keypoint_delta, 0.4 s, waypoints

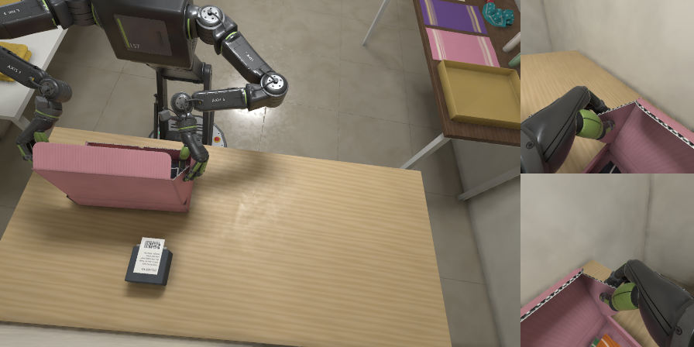R -578 834 395, 26 68 -69, -92 -4 -39, 0, tips 15 41 124, 20 55 125, 4 54 125, -12 53 120, -28 51 109. L -154 838 373, -36 68 -63, -86 2 51, 0, tips 16 -39 124, 21 -52 126, 4 -53 126, -12 -52 121, -27 -49 109. Base. Camera 1082, 9 90 42, 100 -10 0

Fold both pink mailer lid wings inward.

R517499509488501495487501498t502510497i500493498m500495498r500499499l500500500 L487500506510500494511500497t502489497i500509496m500502499r500503498l500500500 B500500500
